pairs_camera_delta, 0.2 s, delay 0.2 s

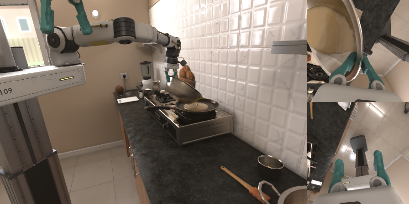R -165 -145 341, 8 95 30, -47 30 -83, 72. L 94 -121 965, -5 97 23, -91 5 -40, 4. Camera 543, -8 -95 -30

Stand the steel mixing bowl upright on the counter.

R: position x=-1 y=+0 z=+0 rotation rx=+0.0 ry=+0.0 rz=-0.1 | L: position x=-18 y=+18 z=-5 rotation rx=+4.0 ry=+2.2 rz=-7.8 grip=-4
